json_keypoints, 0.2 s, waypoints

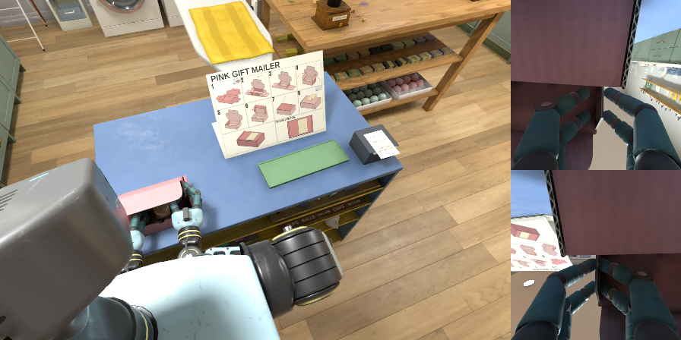R 442 -81 914, 99 -13 -4, 13 99 6, 0, tips 18 -4 129, 19 9 128, -19 10 127, -19 -3 129. L 433 99 910, 100 3 -3, -3 100 -7, 19, tips 19 19 131, 19 -16 131, -19 -15 130, -19 18 131. Base. Camera -8 -121 1627, 52 -21 -83, -35 -94 2
{"right": {"points": [323.5, -65.9, 918.0, 441.1, -91.4, 912.9, 443.8, -71.6, 914.2], "thumb": [18.3, -4.0, 129.3], "index": [18.6, 8.9, 128.0], "middle": [-18.6, 10.1, 127.4], "ring": [-18.6, -3.0, 128.8]}, "left": {"points": [313.5, 95.8, 914.4, 432.8, 118.6, 909.1, 434.0, 80.0, 911.6], "thumb": [18.7, 18.8, 131.2], "index": [18.6, -16.1, 130.7], "middle": [-18.6, -15.5, 130.5], "ring": [-18.6, 17.5, 130.8]}, "base": [0.0, 0.0, 0.000]}

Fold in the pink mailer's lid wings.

{"right": {"points": [324.0, -65.9, 917.5, 441.6, -91.5, 912.4, 444.2, -71.7, 913.7], "thumb": [18.3, 11.5, 120.3], "index": [18.6, -13.7, 114.4], "middle": [-18.6, -10.0, 115.5], "ring": [-18.6, 20.7, 112.2]}, "left": {"points": [285.2, 133.7, 916.0, 406.4, 148.5, 910.4, 403.4, 103.0, 913.4], "thumb": [18.7, 21.8, 130.2], "index": [18.6, -19.8, 130.5], "middle": [-18.6, -18.9, 130.4], "ring": [-18.6, 19.5, 130.7]}, "base": [0.0, 0.1, 0.000]}
